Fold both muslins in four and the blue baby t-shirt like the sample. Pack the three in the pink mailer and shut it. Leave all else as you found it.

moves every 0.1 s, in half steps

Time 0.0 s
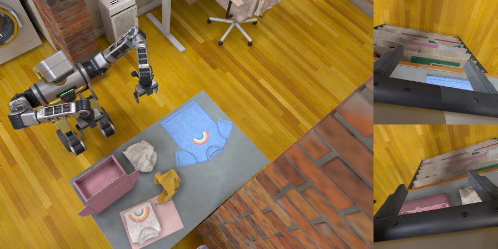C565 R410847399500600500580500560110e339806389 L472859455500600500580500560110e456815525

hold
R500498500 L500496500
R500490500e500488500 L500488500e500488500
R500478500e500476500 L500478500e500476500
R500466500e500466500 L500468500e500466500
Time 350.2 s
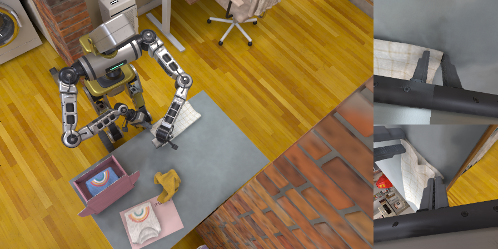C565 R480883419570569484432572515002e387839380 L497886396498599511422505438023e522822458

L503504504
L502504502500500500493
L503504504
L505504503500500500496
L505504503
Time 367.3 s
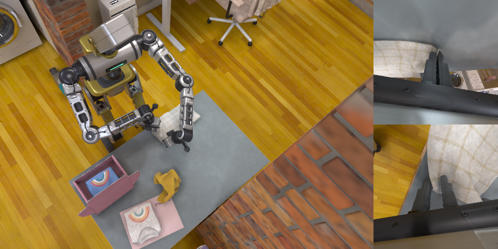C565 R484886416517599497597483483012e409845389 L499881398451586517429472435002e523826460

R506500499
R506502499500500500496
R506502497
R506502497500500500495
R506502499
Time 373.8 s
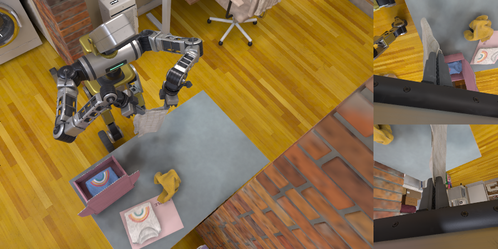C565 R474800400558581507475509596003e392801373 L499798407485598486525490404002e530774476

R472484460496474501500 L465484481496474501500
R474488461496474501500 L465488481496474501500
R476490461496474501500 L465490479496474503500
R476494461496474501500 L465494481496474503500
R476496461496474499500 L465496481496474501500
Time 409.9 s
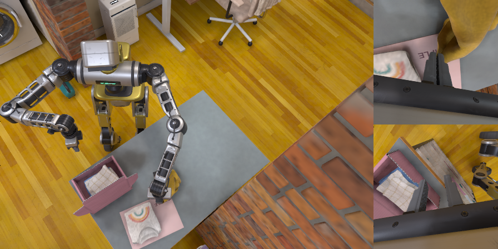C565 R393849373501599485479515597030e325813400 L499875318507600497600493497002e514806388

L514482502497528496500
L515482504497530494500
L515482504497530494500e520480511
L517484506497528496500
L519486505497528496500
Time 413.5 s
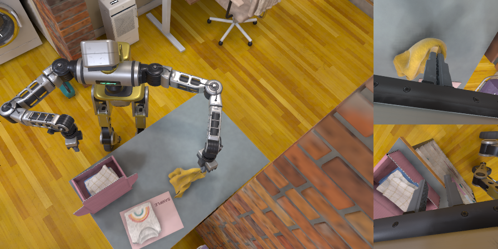C565 R393849373501599485479515597030e325813400 L552864354493597477551484416002e557803439

L524496555501496506500
L520496554503492504500
L516498554503490504500
L512498555501488506500
L508498555501488506500
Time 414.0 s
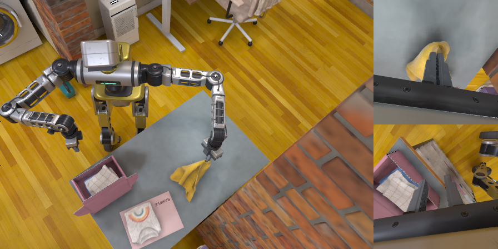C565 R393849373501599485479515597030e325813400 L557863369490597477558487420002e559805454

L504498556501488504500e496514557
L501498559503488504500e494518557
L497498559503486506500e493518560
L494498553501488506500e492514552
L495500533
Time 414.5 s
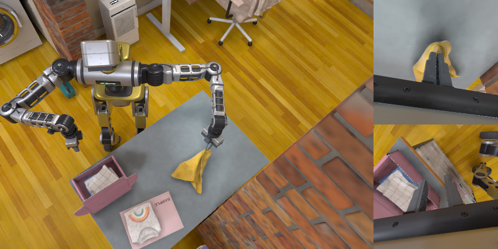C565 R393849373501599485479515597030e325813400 L557862385489596476568490427002e558809470

L498500512
hold
hold
L500500500500498500500
hold
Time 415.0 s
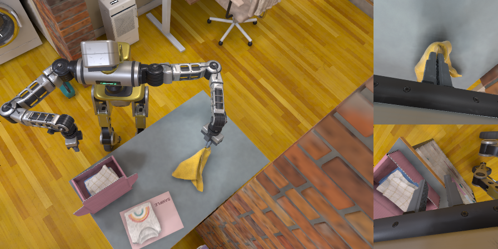C565 R393849373501599485479515597030e325813400 L557862386489596476569490428002e558810471

hold
hold
hold
hold
hold
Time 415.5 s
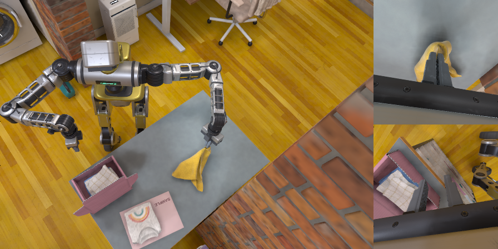C565 R393849373501599485479515597030e325813400 L557862386489596476569490428002e558810471

R507498491500494500500 L498472498504502499500
R514498484500490500500 L495444497506502499500
R517498479500488500500 L491434495508502497500
R515498482500488500500 L487438496508502497500
R515498482500488500500 L483442496508504499500
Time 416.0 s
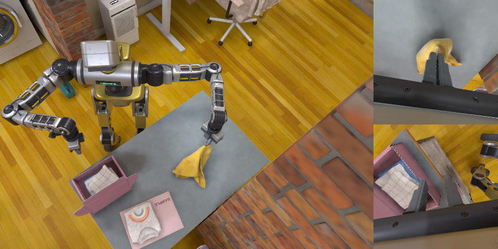C565 R396849369502599485471515595030e328813397 L555849385491598481567492427002e559808467

R515498482500488500500 L481444497508504499500
R516498484498488500500 L481450495508502497500
R514498484498488500500 L479454495506502497500
R514496484500490500500 L473456496
R514496484500490500500 L469458495500502502500
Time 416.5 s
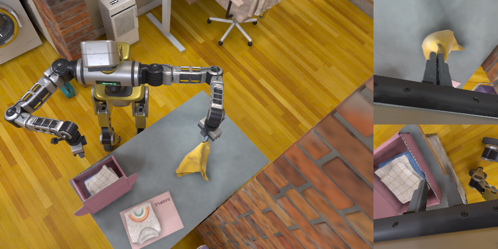C565 R400848364503599485461515591030e332813394 L549835384492599486565494424002e559806460

R514498486500490500500 L461460496498504502500
R514498486500490500500 L453460499
R514496486500490500500 L447462500496502501500
R514496486500490500500 L443464500496504503500
R512498486498492500500 L442468503
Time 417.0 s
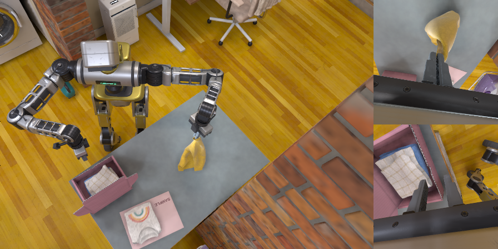C565 R404847360504599486452514587030e336812392 L537825384491598483563493423002e559804455

R512498488498492500500 L440472503498502502500
R513498490500490500500 L438478503496502503500
R511498490500490500500 L438484505498504502500
R509500491500492500500 L440488505498504500500
R509500493500494500500 L440490507500504500500
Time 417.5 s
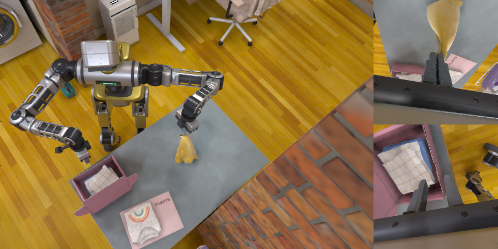C565 R407847357505599486445515582030e339812390 L520819385490598481561492421002e559801449

R509500495500494500500 L441492509e495482479
R507500495500494500500 L439492511500504502500
R507500495500494500500 L437492513
R507500495500494500500 L435496514500504502500
R507500495500494500500 L434498516500504500500
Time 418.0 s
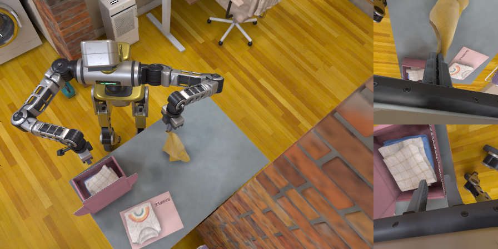C565 R409847356506599486440514579030e341811389 L503817388489598482559492420002e557796441

R506500497500494500500 L438498517502504500500
L461498510
hold
L500500500
hold
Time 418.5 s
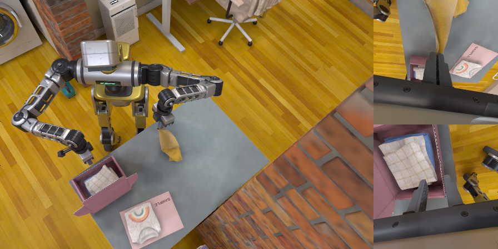C565 R410847355506599487438514577030e342811389 L494817391488598483557492419002e556793436

hold
hold
hold
hold
hold
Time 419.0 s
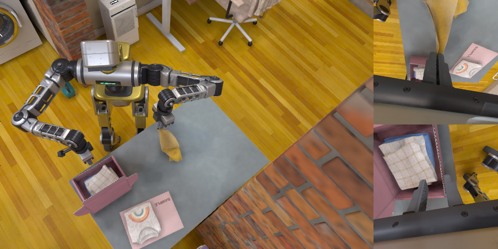C565 R410847355506599487438514577030e342811389 L494817391488598483557492419002e556793436

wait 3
R498500498 L497500496 B500500501
B499500503
R496500499 L497500496500502500500 B499500505
R496500499500502500500 L497500496 B498500506
R493500497 L495500493 B498500507
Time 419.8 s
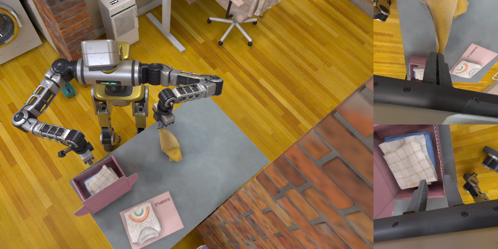C565 R411847355507599487438514577030e342811388 L495817391489598482558492419002e556793437

R491500497500502500500 L494500489500502500500 B498500509
R490500498500504500500 L492500487500504500500 B498500510
R487500496500504500500 L490500487500504500500 B497500511
R485500496500504500500 L490498485500504500500 B497500513
R483500496500504500500 L487498484500504500500 B496500515
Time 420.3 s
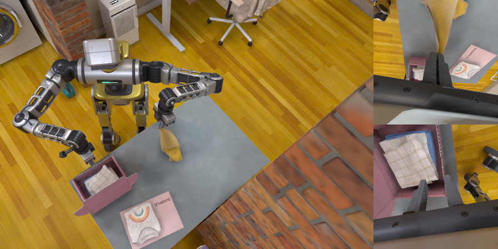C565 R412847355507599487437514576030e343812387 L496817392489598482559492420002e556792440

R481500495500504500500 L487500480500506502500e494488487 B496500515
R477500495500506500500 L487500478498506502500 B496500516
R475500496500506500500 L485500478498506500500 B496500517
R475500494500506500500 L482502476500506500500 B495500519
R475500494500506500500 L482500474500506500500 B495500520
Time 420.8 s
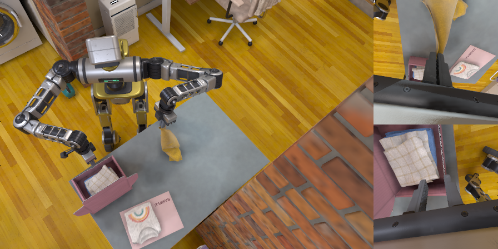C565 R413847355507599487436514575030e344812386 L497817392489598482560492420002e555789445

R473500494500508500500 L480498475500508500500 B495500520
R469500495500508500500 L479500471500508500500 B495500521
R467500493500508500500 L479500469500508500500 B495500522
R467500495500508500500 L479500469500508500500 B494500523
R467500495500508500500 L477500469500508500500 B494500523
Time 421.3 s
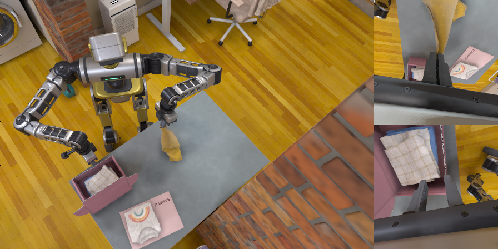C565 R414847355507599487435515575030e345812385 L498817393489598482560492421002e553787449

R465500493500510500500 L475500469500510500500 B494499523
R465500493500510500500 L475500467500510500500 B494499524
R463500493500510502500 L475500465500510500500 B494500524
R465500493500508502500 L477500467498510500500 B494500524
R465500493500508500500 L479500465498510500500 B494500524
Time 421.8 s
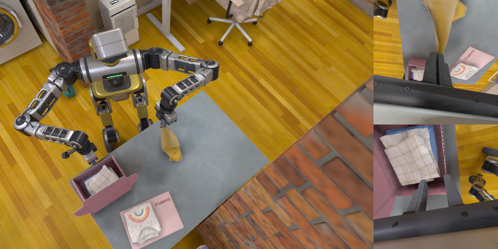C565 R415847355507599487435514575030e345812384 L498817393489598482560492421002e550785454

R463500493500510500500e472492514 L475500465500508500500 B494500525
R463500493500510500500 L473500466500508500500 B494500525
R463500493500510500500 L475500465500510500500 B494500525
R461500494500510500500 L475498465500510500500e479490467 B494500524
R461500494500510500500 L475498465500510500500e479490467 B494500523
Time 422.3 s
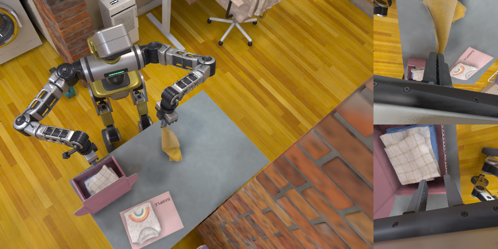C565 R415847354507599487435514575030e345811384 L498817393489598482561492421002e546783458

R461500494500510500500 L475500465500510500500e479494467 B494500523
R463500493500510500500 L475500465498510500500e479496467 B494500523
R465500493500510500500 L477500467498508500500 B494500522
R465500495500508500500 L477500469500508500500 B495500522
R465500495500508500500 L475500469500510500500 B495500521
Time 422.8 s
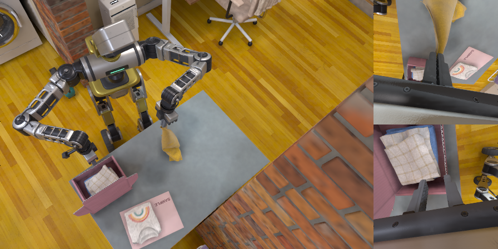C565 R415847355507599487435515575030e344810384 L498817393489598482561492421002e541782462

R465500493500508500500 L475500469500510500500 B495500520
R465500495500508500500 L477500471500508500500 B495499519
R467500497500508500500 L477500471500508500500 B496499518
R471500494500508500500 L480500473500508500500 B496500517
R473500496500508502500 L482500474500508500500 B496500516
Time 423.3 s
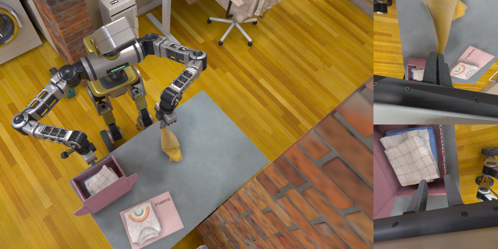C565 R414847354507599487436515575030e343810384 L497817392489598482559492420002e536782464

R475500498500508502500 L483500478498506502500 B496500515
R473500498500506500500 L481500479498506500500 B497500513
R475500498500506500500 L483500480500506500500 B497500512
R477500497500506500500 L485500482502506500500 B497500511
R481500497500504500500 L485500484e483492482 B497500510
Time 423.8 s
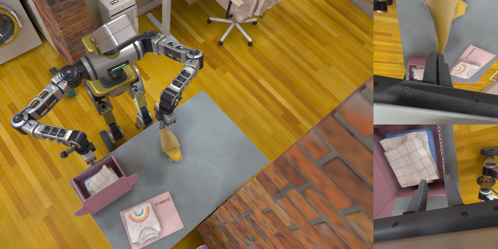C565 R413847355506599487437514576030e343809385 L496817392489598482559492419002e531782465

R482500499500504500500 L488500486500504500500 B498500508
R484500498500504500500 L490500487 B499500507
R486500498500504500500 L490500489500504500500 B499500505
R488500500 L491500491500504500500 B499500504
R490500501500502500500 L493500493
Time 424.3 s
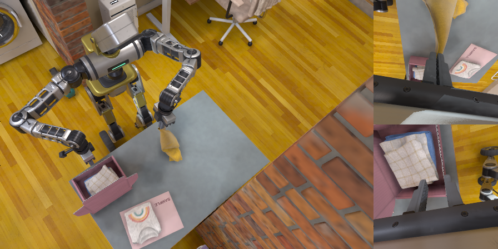C565 R411847355507599487437515577030e341808386 L495817391489598482558492419002e529781465

R492500501 L495500495500502500500
R494500499 L495500497
R496500499
R498500500500502500500
L500500500
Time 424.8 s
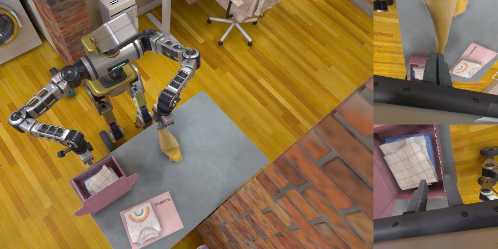C565 R410847355506599486438515577030e340808387 L495817390488598482557492419002e528781464

hold
hold
hold
L510500502503482506500
L523500505507462509500
L529502508510454511500
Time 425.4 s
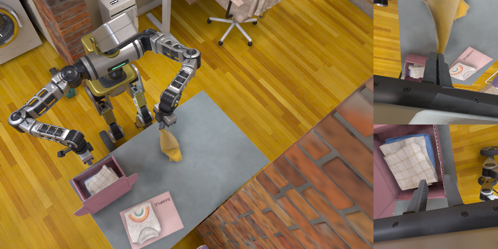C565 R410847355506599486439515578030e340808387 L497817391488598483568496427002e529781465

L529504508510454511500
L530504510508454511500
L530504510507454509500
L530506512507454509500e513498516
L532506511510454511500e511494519
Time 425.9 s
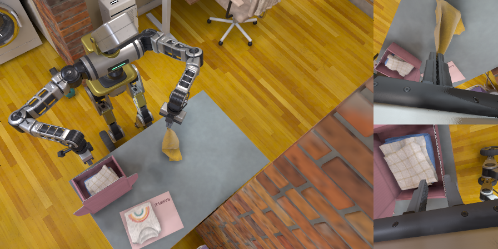C565 R410847355506599486438515577030e340808387 L505818393485598485593508463002e532782469

L534506511508454511500
L534508511508454511500
L534508513508454511500
L536508513508454511500
L537510515510456511500
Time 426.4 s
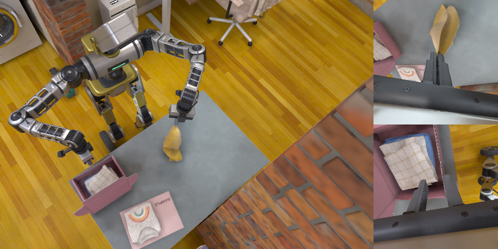C565 R410847355506599486438515577030e340808387 L514820396482597485598519507002e536783474

L537510515510456511500
L539512514508454511500
L541514516508454511500
L543518518510456513500e512502525
L545522518510456513500e512504525
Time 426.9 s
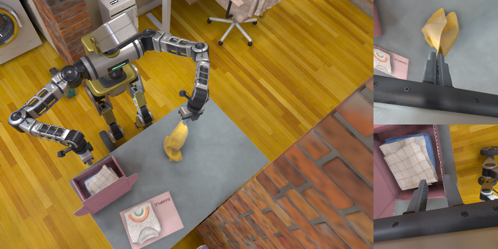C565 R410847355506599486438515577030e340808387 L525824401478596485583527548002e540785480

L547524517508454513500
L549528519508454513500
L548532521510456513500
L546534522510456513500
L544534522508454511500
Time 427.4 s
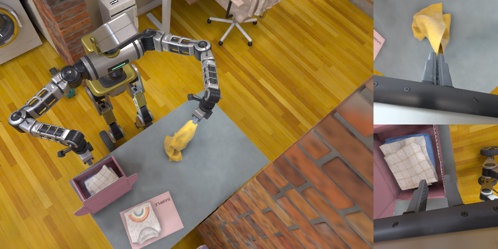C565 R410847355506599486439515577030e340808387 L538832406473595482552530580002e544790487

L544536524508456511500
L545540528508460513500
L545548528508464515500
L547556529508466513500e509520523
L547560529508468513500
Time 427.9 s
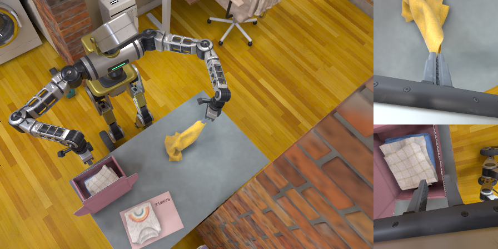C565 R410847355506599486438515577030e340808387 L551844413469593479515527595002e547796494

L543560530508468513500
L538562527508466513500
L529556520508466513500
L522550513508468511500
L511542508505478507500
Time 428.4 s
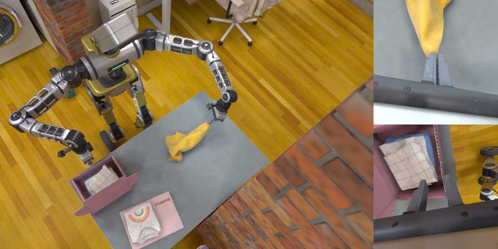C565 R410847355506599486438515577030e340808387 L560860419465590476483519597002e548803498

L505534505503488504500
L502528502502494502500
L500524502502496502500
L500514500
L500504500500498500500
